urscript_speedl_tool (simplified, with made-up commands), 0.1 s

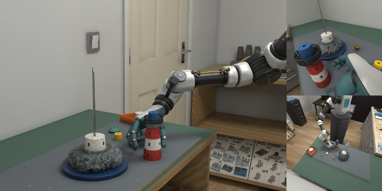R 22 382 1018, 12 71 -69, -99 1 -17, 69, tips 15 5 124, 24 89 125, 7 89 126, -10 40 66, -21 39 59. Base. Camera 1268, 0 22 97, 100 -1 0

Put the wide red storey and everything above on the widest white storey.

speedl(in_tool([0.050, -0.002, 0.070, 0.00, 0.00, 0.00]), a=5)
rq_move(71)
set_thumb([0.000, 0.000, 0.000])
set_index([0.000, 0.000, 0.000])
set_middle([0.000, 0.000, 0.000])
set_ring([0.000, 0.000, 0.000])
set_little([0.000, 0.000, 0.000])
set_base([0.000, 0.000, 0.00])
